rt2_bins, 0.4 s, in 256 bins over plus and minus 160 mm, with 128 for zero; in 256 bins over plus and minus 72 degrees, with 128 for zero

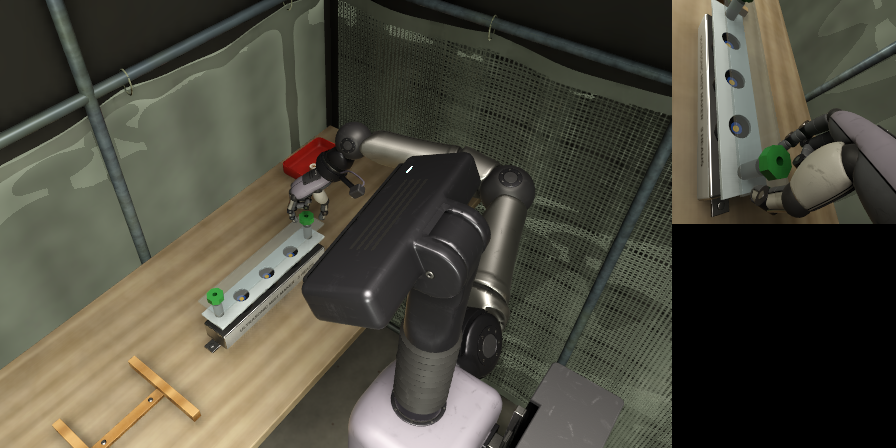R 489 -298 129, -2 -1 -100, 73 68 -2, 27, tips 12 12 104, 12 66 106, 5 36 62, -8 34 55. Base. Camera -101 347 977, 44 -55 -71, -79 -62 -1

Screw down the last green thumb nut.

0 129 128 128 128 129 208 171 128 128 128 128 128 128 128 128 128 128 128 128 128 128 128
